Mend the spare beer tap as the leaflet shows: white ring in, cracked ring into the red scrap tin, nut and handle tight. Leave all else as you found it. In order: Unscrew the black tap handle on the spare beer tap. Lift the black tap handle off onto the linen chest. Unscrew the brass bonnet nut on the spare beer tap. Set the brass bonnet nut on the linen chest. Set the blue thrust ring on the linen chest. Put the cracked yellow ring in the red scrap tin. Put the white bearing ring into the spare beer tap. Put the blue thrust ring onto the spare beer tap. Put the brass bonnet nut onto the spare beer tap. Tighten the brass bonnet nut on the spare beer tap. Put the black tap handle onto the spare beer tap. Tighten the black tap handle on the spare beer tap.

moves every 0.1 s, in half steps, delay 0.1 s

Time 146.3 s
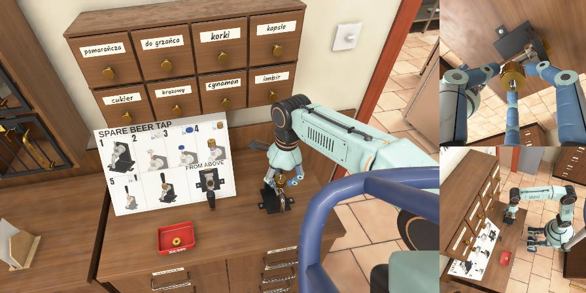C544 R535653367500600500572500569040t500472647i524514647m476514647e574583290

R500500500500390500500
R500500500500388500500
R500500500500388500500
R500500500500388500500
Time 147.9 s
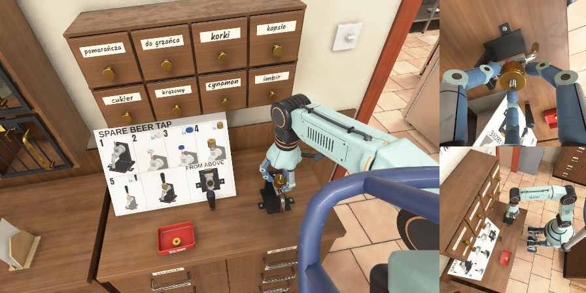C544 R535653367500600500442500419040t500472647i524515647m476514647e574583290

R500500500502390501500
R500500500500396500500
R500500500500436500500
R500500500500476500500
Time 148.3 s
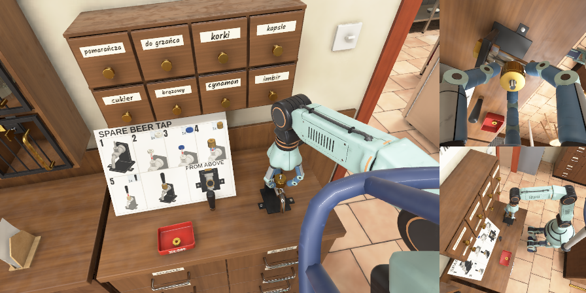C544 R535653367500600500519500402040t500472647i524515647m476514647e574583290

hold
hold
R500500500500504500500t500505500i495497500m504498500
hold
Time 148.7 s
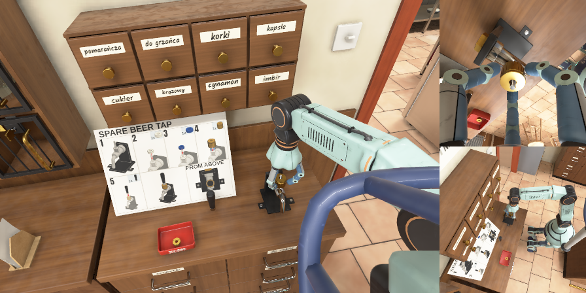C544 R535653367500600500529500404040t500472647i524515647m476514647e574583290

R500500500500504500500t500505500i495497500m504498500
R500500500500506500500i495497500m504498500
R500500500500510500500t500501500i498499499m501500500
R500500500500518500500t500506498i491495496m508496497
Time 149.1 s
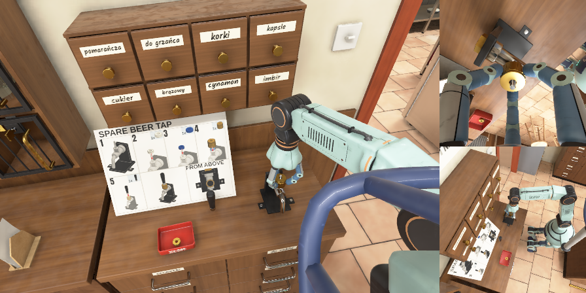C544 R535653367500600500526500403032t500476647i521512648m479512647e574583290

R500502500500554500500t500512495i484491492m514491493
R500502500500592500500t500516493i480488489m519488490
R500500500500608500500
R500500500500610500500i481490489m517488490
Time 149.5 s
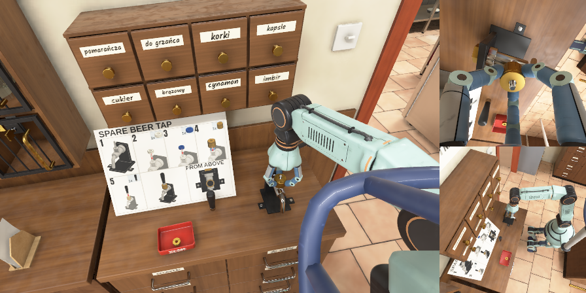C544 R535654367500600500486500401028t500478646i519511647m481512646e574583290

R500500500500612500500
R500500500500610500500
R500500500500612500500
R500500500498612499500
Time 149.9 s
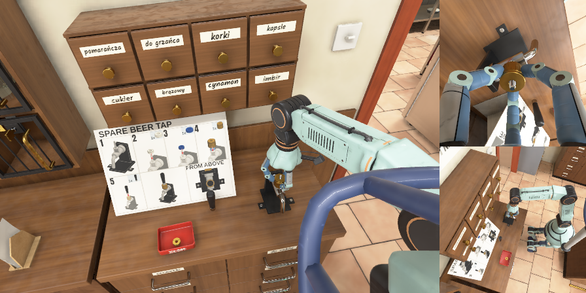C544 R535654367500600501418500443028t500478646i519510646m481512646e574582290

R500500500497612501500i481491490
R500500500499612502500
R500498500500610500500
R500500500500612500500
